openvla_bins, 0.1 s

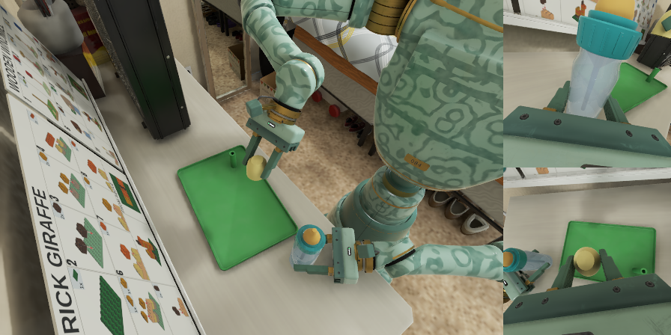R 11 -2 635, -39 82 41, -74 -55 39, 45. L 109 196 649, -97 3 24, 12 -81 58, 55. Base. Camera 692, -1 -59 -81

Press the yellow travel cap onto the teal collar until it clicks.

141 132 115 128 117 112 82 128 128 128 128 128 128 105 128 128 128
